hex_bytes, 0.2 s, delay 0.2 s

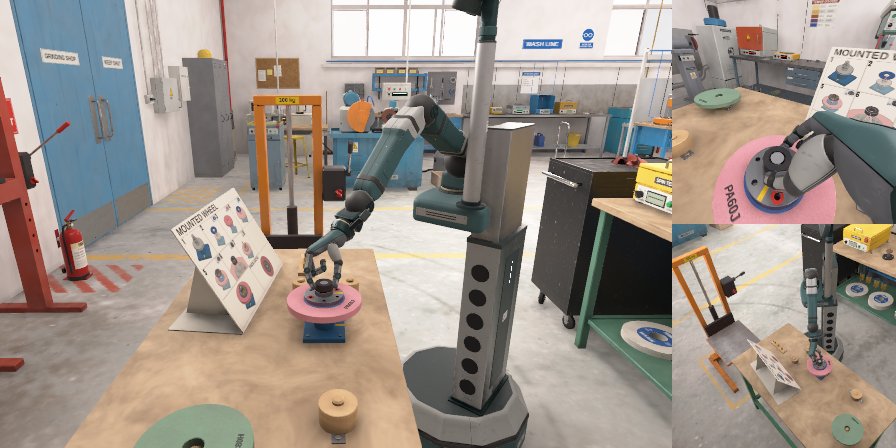R -30 450 920, 9 79 -60, -99 0 -16, 21, tips 17 22 124, 17 72 125, 7 45 62. Base. Camera 572, 0 31 95, 100 0 0

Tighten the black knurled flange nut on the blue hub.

800800800800800800CA47C76C38547F8927853800800800800800800
